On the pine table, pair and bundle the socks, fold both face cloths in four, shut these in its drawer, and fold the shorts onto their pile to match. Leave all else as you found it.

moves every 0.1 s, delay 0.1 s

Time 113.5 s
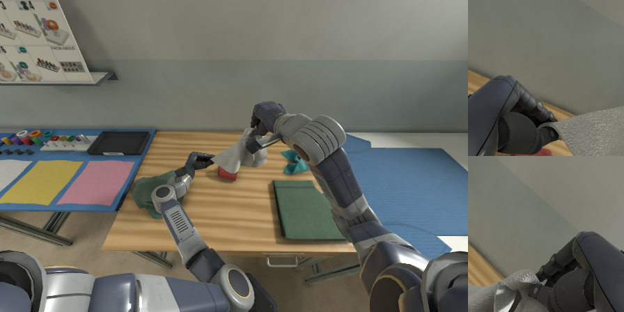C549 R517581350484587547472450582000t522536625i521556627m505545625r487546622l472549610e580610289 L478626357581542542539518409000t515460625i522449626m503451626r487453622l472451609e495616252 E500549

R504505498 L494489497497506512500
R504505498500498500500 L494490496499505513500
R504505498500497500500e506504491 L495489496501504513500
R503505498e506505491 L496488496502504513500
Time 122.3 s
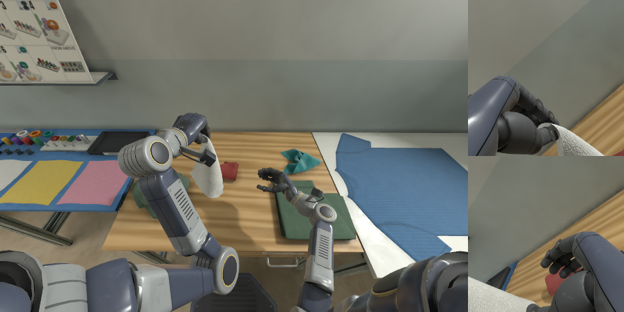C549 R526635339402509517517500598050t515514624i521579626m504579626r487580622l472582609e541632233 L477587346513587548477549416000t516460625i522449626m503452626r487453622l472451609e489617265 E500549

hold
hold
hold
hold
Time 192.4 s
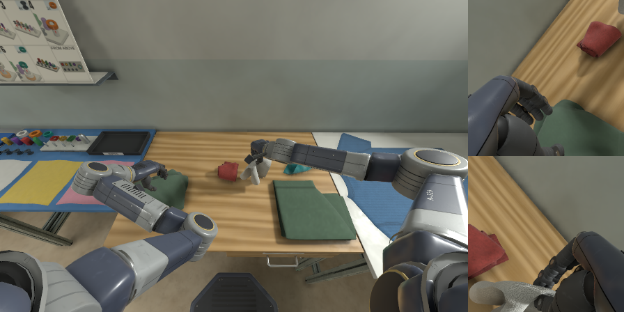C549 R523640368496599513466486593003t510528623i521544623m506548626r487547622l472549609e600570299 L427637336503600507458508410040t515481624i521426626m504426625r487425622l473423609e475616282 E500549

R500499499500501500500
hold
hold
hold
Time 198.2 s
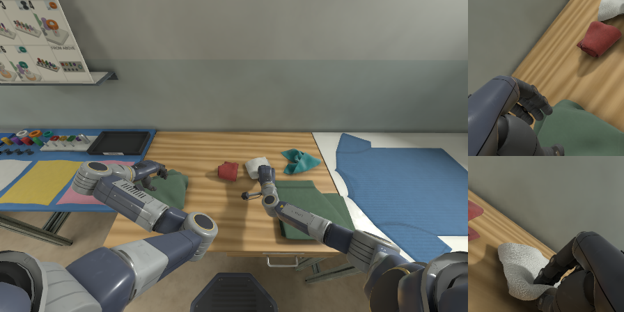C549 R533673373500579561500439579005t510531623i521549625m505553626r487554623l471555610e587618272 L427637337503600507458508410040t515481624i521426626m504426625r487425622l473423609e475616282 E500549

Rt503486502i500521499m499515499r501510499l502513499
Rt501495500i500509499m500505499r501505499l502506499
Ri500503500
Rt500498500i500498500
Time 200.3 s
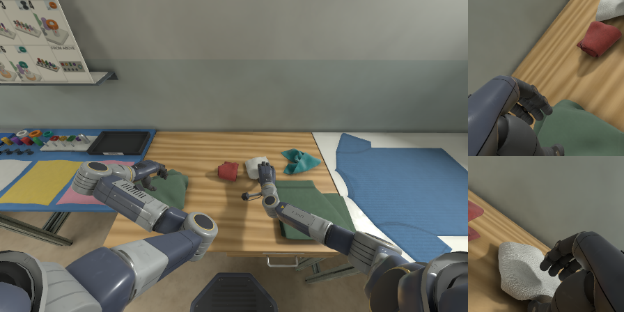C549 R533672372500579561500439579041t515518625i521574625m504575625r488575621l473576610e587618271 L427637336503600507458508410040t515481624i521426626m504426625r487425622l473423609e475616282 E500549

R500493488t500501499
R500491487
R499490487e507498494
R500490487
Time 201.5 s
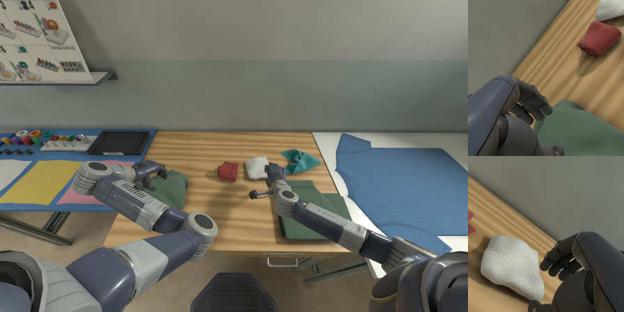C549 R540657357501591542500458591041t515519624i521574625m504575625r488575621l473576610e603608266 L427637337503600507458508410040t515481624i521426626m504426625r487425622l473423609e475616282 E500549

R517484493490500500500e518472508
R511489495493500500500
R505494497496500500500
hold
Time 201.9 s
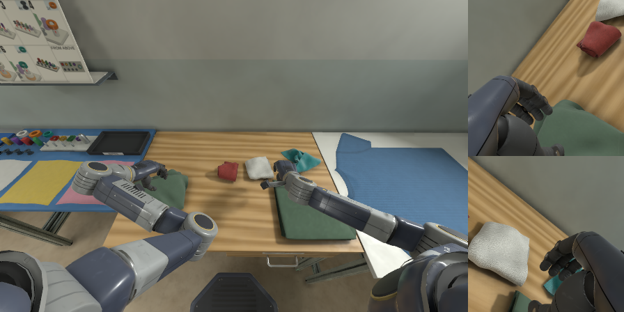C549 R547650354501596527500473596041t515519624i521574625m504575625r488575621l473576610e611596269 L427637336503600507458508410040t515481624i521426626m504426625r487425622l473423609e475616282 E500549

hold
hold
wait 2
R504495495 L505498499
R510490490500498500500 L512496500
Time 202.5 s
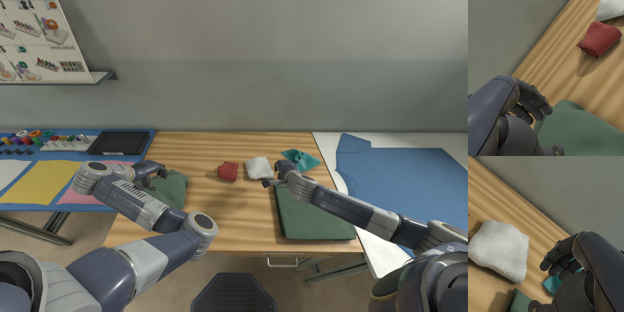C549 R548650353500597526500474597041t515519624i521574625m504575625r488575621l473576610e612595270 L427637337503600507458508410040t515481624i521426626m504426625r487425622l473423609e475616282 E500549

R517484484500497500500 L521494502
R523479479500496500500 L529491503e518497489
R525477476500495500500 L532490503e520495488
R526476475500495500500 L533490503e519496486
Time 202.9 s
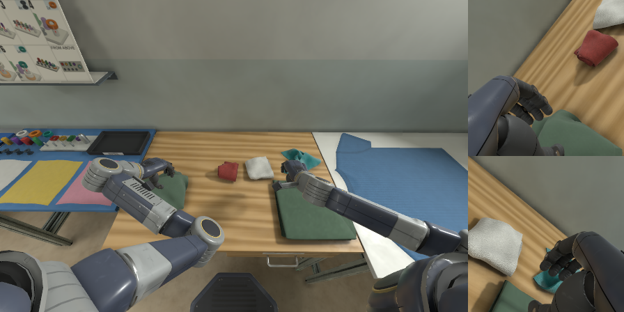C549 R556642346499597526495474597041t515519624i521574625m504575625r488575621l473576610e621585257 L438634338503600507458508410040t515481624i521426626m504426625r487425622l473423609e483615277 E500549

R526475474500495500500 L533490503e518497485
R525475474500495500500 L533490504e517496486
R524476476500495500500 L532490504e516495487
R523478478499496500500 L529491503e513496488
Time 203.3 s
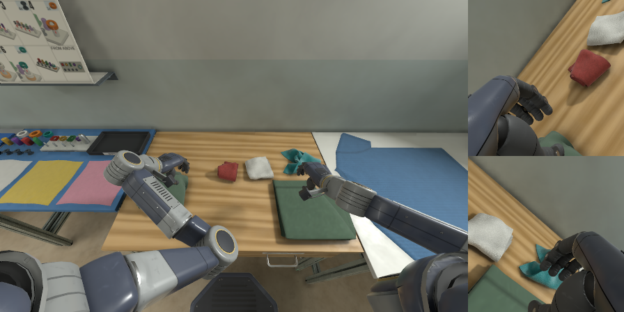C549 R568631335497596526488474596041t515519624i521574625m504575625r488575621l473576610e627565241 L453629340503600507458508410040t515481624i521426626m504426625r487425622l473423609e490613270 E500549

R517483483499497501500 L522493502e509497491
R510489488500498500500 L514495501e506497494
R505494494500499500500 L506498500
hold
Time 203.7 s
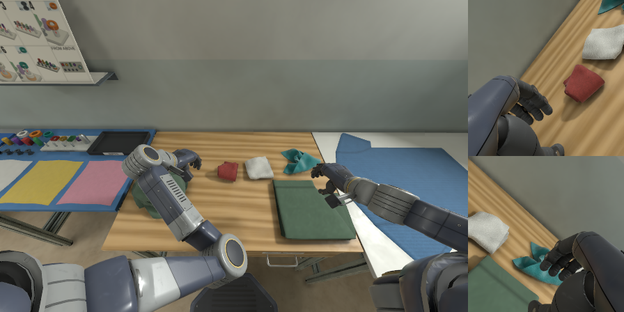C549 R574625329496597525484474595041t515519624i521574625m504575625r488575621l473576610e627553234 L461627341503600507458508410040t515481624i521426626m504426625r487425622l473423609e493612268 E500549

hold
hold
hold
L499499499
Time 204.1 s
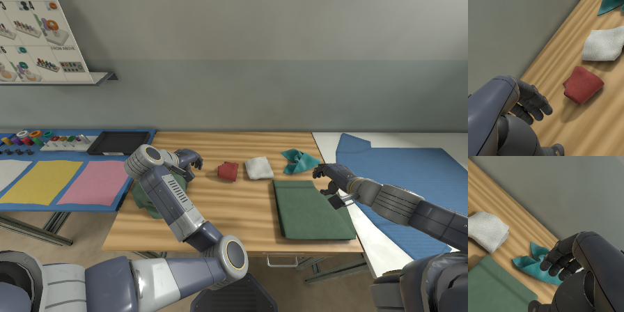C549 R575625329496597525484474595041t515519624i521574625m504575625r488575621l473576610e627552233 L462627341503600507458508410040t515481624i521426626m504426625r487425622l473423609e493612267 E500549

hold
R498499499
hold
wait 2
B500497500
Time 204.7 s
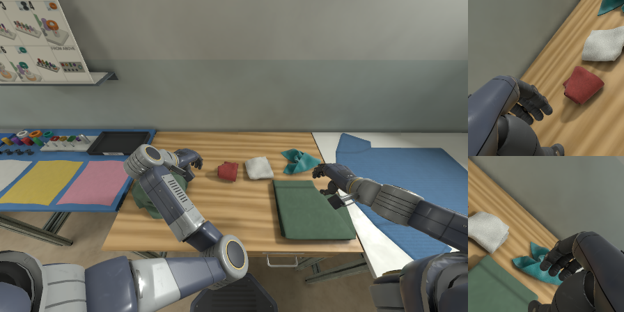C549 R575625329496597525484474595041t515519624i521574625m504575625r488575621l473576610e627552234 L462627341503600507458508410040t515481624i521426626m504426625r487425622l473423609e493612267 E500549

B500487500
B500474500
B499462500
B499454500
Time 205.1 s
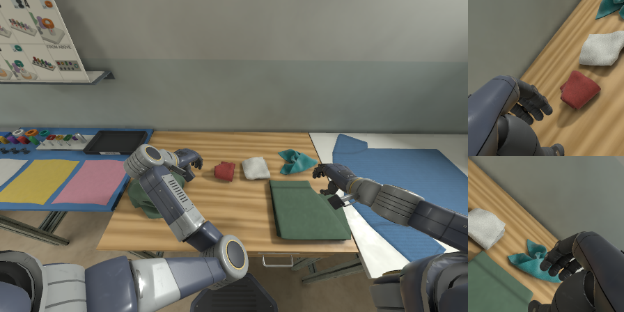C549 R576624328496597525484475595041t515519624i521574625m504575625r488575621l473576610e627552233 L463627342504600507458508410040t515481624i521426626m504426625r487425622l473423609e494612267 E500549

B499451500
B499452500
B499457500
B500466500
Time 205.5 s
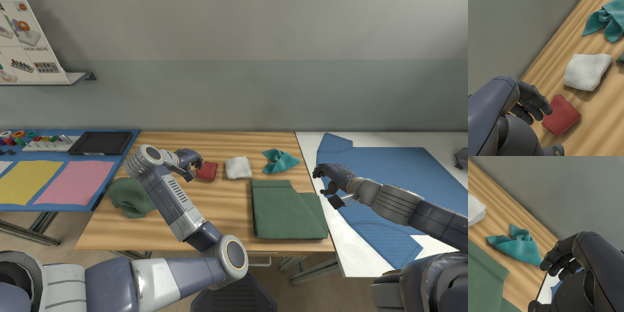C549 R574625329495597525484474595041t515519624i521574625m504575625r488575621l473576610e623552234 L462627342503600507458508410040t515481624i521426626m504426625r487425622l473423609e489612267 E500549

B500478500
hold
hold
hold
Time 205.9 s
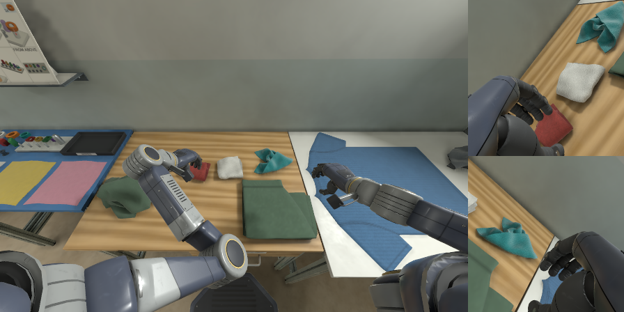C549 R573625329495597525484474595041t515519624i521574625m504575625r488575621l473576610e625552234 L461627341503600507458508410040t515481624i521426626m504426625r487425622l473423609e491612268 E500549

hold
hold
hold
hold
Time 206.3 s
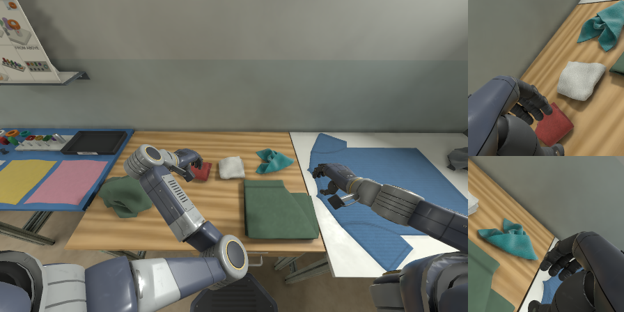C549 R575625329496597525484474595041t515519624i521574625m504575625r488575621l473576610e627552234 L462627341503600507458508410040t515481624i521426626m504426625r487425622l473423609e493612267 E500549

hold
hold
hold
R499500499
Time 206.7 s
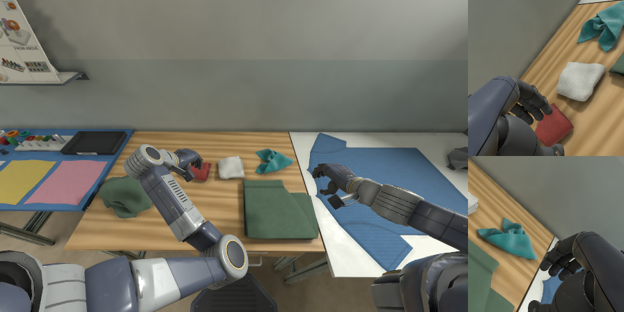C549 R575625329496597525484474595041t515519624i521574625m504575625r488575621l473576610e627552234 L462627342503600507458508410040t515481624i521426626m504426625r487425622l473423609e493612267 E500549

R500504499e500504501 L500504499e500504500
R500511499e500512501 L500512499e500512500
R499519499e500520500 L499519499e500519500
R499524499e500525500 L499524499e499523498
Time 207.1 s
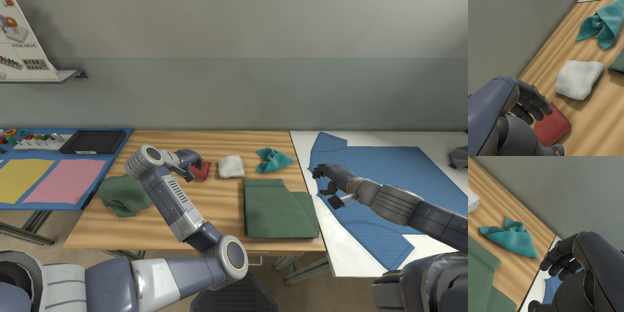C549 R575625329495597525484474595041t515519624i521574625m504575625r488575621l473576610e627551234 L462627342503600507458508410040t515481624i521426626m504426625r487425622l473423609e493611267 E500549

R499525499e500527500 L499526499e499523497
R499521499e500523500 L499522499e500521499
R499519499e500519501 L499519499e500520501
R499518499e500518501 L499518499e500520501
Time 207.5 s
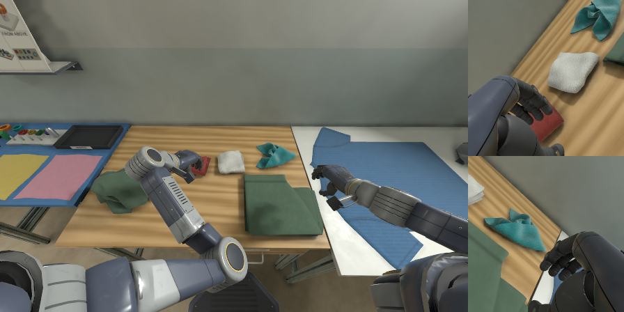C549 R575626328496597525484474595041t515519624i521574625m504575625r488575621l473576610e627553233 L462629342503600507458508410040t515481624i521426626m504426625r487425622l473423609e493612266 E500549

R499514499e500514501 L499515499e501518503
R499507499e500506501 L499508499e502511504
hold
hold
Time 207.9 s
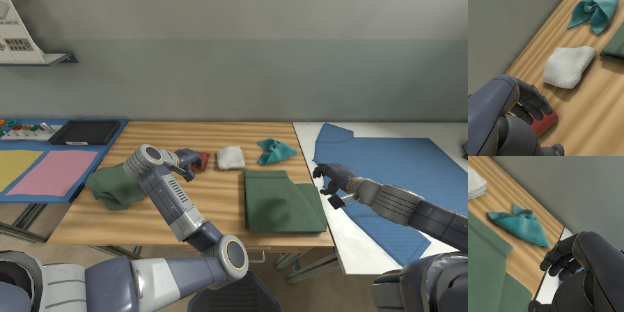C549 R575624328496597525484474595041t515519624i521574625m504575625r488575621l473576610e627552233 L462627341503600507458508410040t515481624i521426626m504426625r487425622l473423609e493612267 E500549

hold
hold
L508500502
L519500507
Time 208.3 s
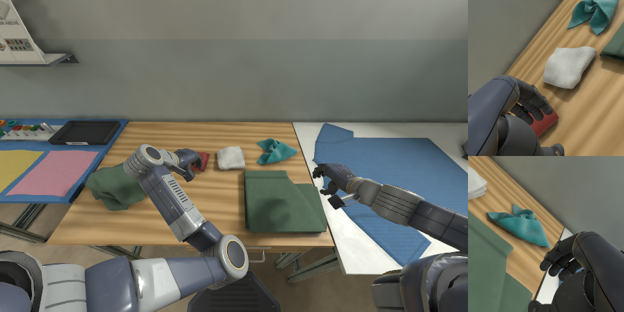C549 R575625329496597525484474595041t515519624i521574625m504575625r488575621l473576610e627552234 L463627342503600507458508410040t515481624i521426626m504426625r487425622l473423609e493612267 E500549

L532500512501499500500
L542500516502499499500e513494486
L546499518502499499500e514491488
L546499518502498499500e512491490
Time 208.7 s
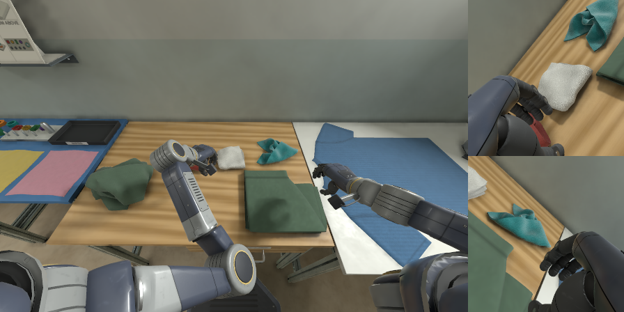C549 R575625328496597525484474595041t515519624i521574625m504575625r488575621l473576610e627552234 L478627348504600509459509409040t515481624i521426626m504426625r487425622l473423609e497611263 E500549

L544500518e510492493
L542500518502499499500e509492496
L538500517502499499500e508492498
L536500516502499499500e507491501
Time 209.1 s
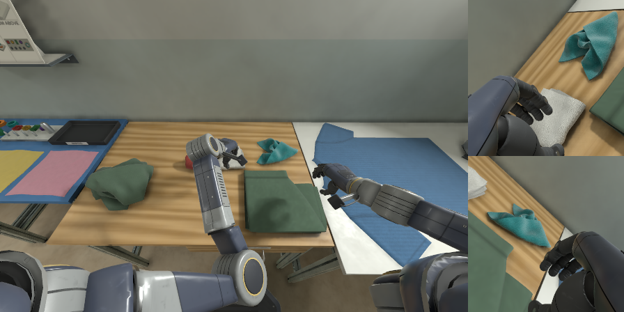C549 R575625328496597525484474595041t515519624i521574625m504575625r488575621l473576610e626552234 L500627358504599511461512409040t515481624i521426626m504426625r487425622l473423609e503606260 E500549

L533501516502498499500e507491502
L530503516502497499500
L529506516501497500500
L528508516501497500500
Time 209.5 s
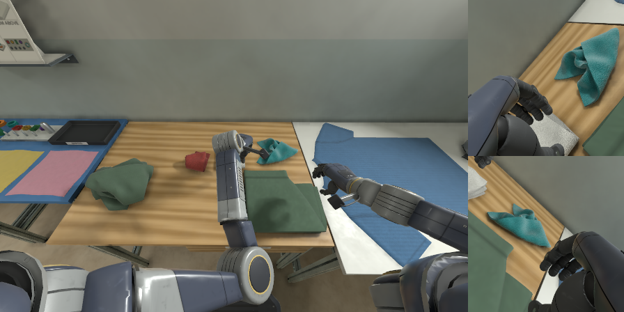C549 R575625328496597525484474595041t515519624i521574625m504575625r488575621l473576610e626552234 L513628365505599513464514408040t515481624i521426626m504426625r487425622l473423609e505602261 E500549

L525512515501497499500
L524515514500497499500
L522519514500497500500
L520521514501496500500
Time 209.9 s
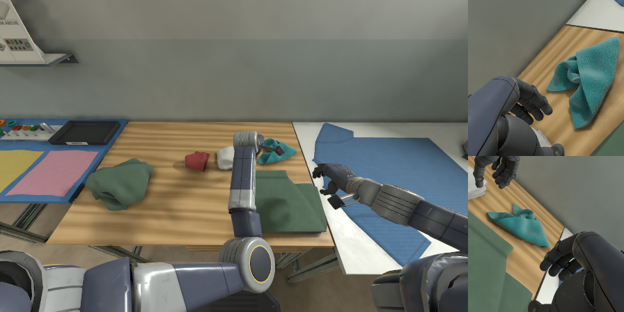C549 R575625328496597525484474595041t515519624i521574625m504575625r488575621l473576610e626552234 L525634372504599513468513406040t515481624i521426626m504426625r487425622l473423609e506600265 E500549

L518521513501496500500
L515520511
L509516508500498499500e497496511
L505511505e499496507
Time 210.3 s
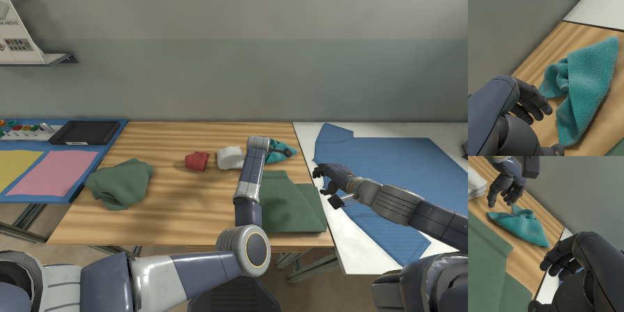C549 R575625328496597525484474595041t515519624i521574625m504575625r488575621l473576610e626552233 L533644378503599513472513405040t515481624i521426626m504426625r487425622l473423609e504598270 E500549

hold
hold
L499499499
hold
L499500499501499500500
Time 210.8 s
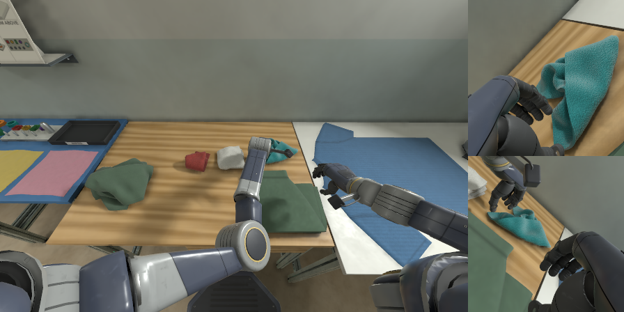C549 R575624328496597525484474595041t515519624i521574625m504575625r488575621l473576610e626552233 L534646379504599513473514405040t515481624i521426626m504426625r487425622l473423609e504597272 E500549

L499503499502498500500
L500506498504497499500
L500510497506495499500
L500513497508493498500
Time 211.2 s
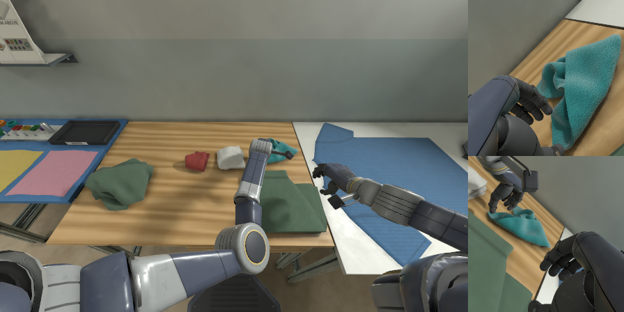C549 R575624328496597525484474595041t515519624i521574625m504575625r488575621l473576610e626552233 L534647379504599516476517404040t515481624i521426626m504426625r487425622l473423609e503599271 E500549

L501513498
L501512498
L499509499
L499508499
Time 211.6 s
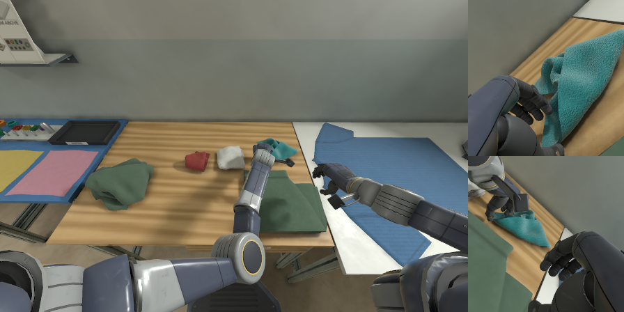C549 R575624328496597525484474595041t515519624i521574625m504575625r488575621l473576610e626552234 L535654379504597523482524404040t515481624i521426626m504426625r487425622l473423609e501604268 E500549

L499505499
hold
L498504499
hold
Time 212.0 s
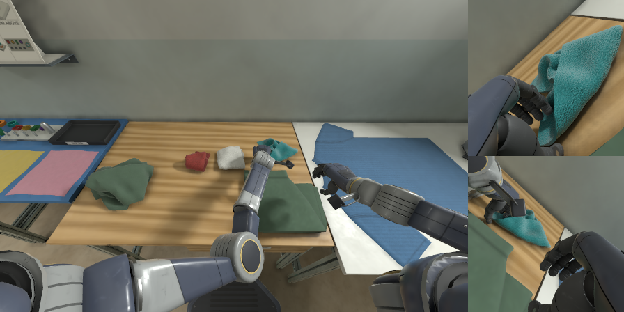C549 R575624329496597525484474595041t515519624i521574625m504575625r488575621l473576610e627552234 L535655379505597524482524405040t515480624i521426626m504426625r487425622l473423609e501604269 E500549

hold
Lt500495500i500505500m500505500r500504500l500504500
Lr500505500l500505500
Li500506500m500505500r500505500l500505500
L498504500t500496500i500506500m500505500r500505500l500505500
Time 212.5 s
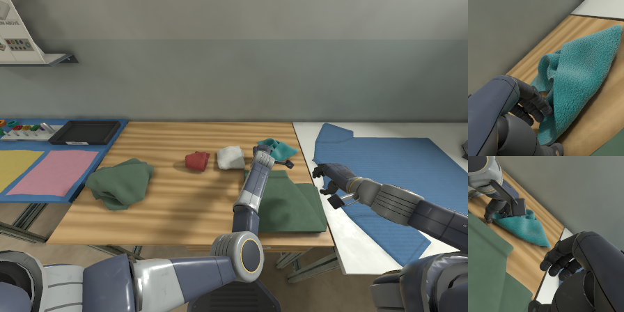C549 R575624329496597525484474595041t515519624i521574625m504575625r488575621l473576610e627552234 L535655379505597523482524404033t515477624i521430626m504430625r487429622l473427609e501604269 E500549

Lt500496500i500506500m500505500r500505500l500505500
Li500506500m500505500r500505500l500505500
Lt500496500i500506500m500506500r500505500l500505500
Lt500496500i500506500m500506500r500505500l500505500
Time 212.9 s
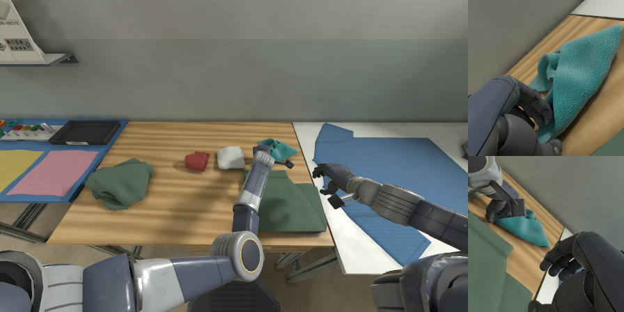C549 R575624329496597525484474595041t515519624i521574625m504575625r488575621l473576610e627552234 L535655379505597523482524404024t515474624i521437626m504435626r487434622l472432609e501604269 E500549

Lt500496500i500506500m500506500r500505500l500505500
Lt500496501i500506500m500506500r500505500l500505500
Lt500496501i500506500m500506500r500505500l500505500
Lt500495500i500507499m500506499r500505500l500505500
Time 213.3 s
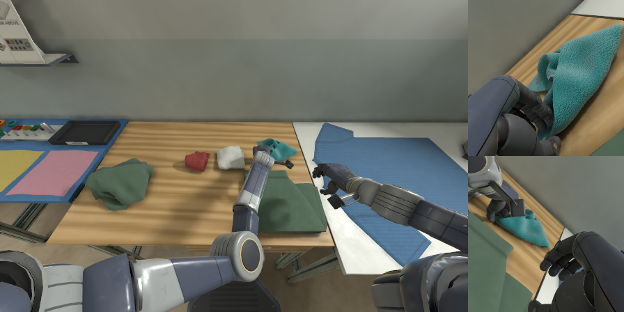C549 R575624329496597525484474595041t515519624i521574625m504575625r488575621l473576610e626552234 L535655379505597523482524404011t515470625i521445626m504443626r487441622l472439609e501604269 E500549

Lt500493500i500507499m500506500r500505500l500505500
Lt500493500i500506499m500506500r500505500l500505500
Lt500494500m500505500r500505500l500505500
Lt500491499m500504499r500505500l500505500
